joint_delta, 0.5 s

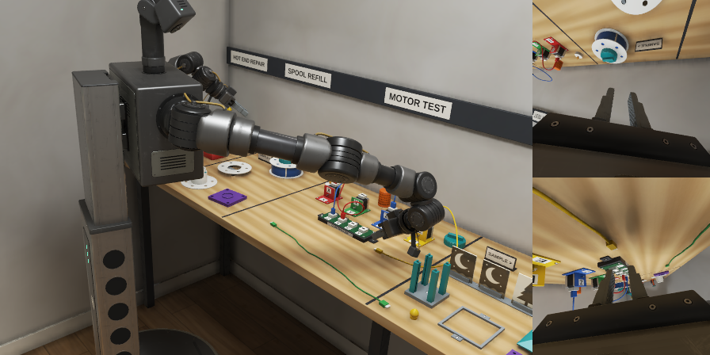R joints 81 33 -124 31 -51 76 12, 612 -376 865, -6 75 -66, -100 -8 0, 25. L joints 30 76 -14 132 -66 -22 113, 509 406 1043, 74 -20 -64, 26 97 0, 26. Torso joints 736. Base. Camera -328 -1478 1615, 41 83 -38, 90 -44 3

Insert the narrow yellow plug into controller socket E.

R486489483458539528531500 B500500500
